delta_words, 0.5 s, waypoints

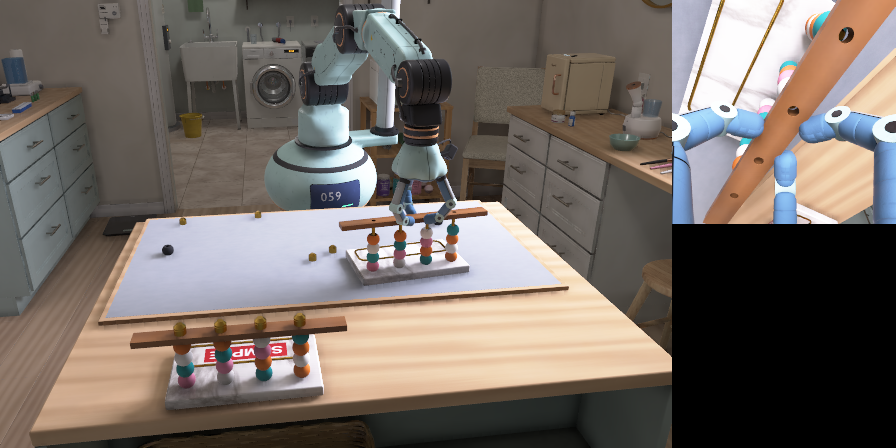R 141 401 976, -1 100 0, 24 0 -97, 28, tips 0 -25 133, 17 11 132, -17 11 132. Base. Camera 516, 0 38 92, 100 1 0

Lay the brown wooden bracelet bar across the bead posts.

R down 14 close 15t500503498i499497498m502497499 B500500500
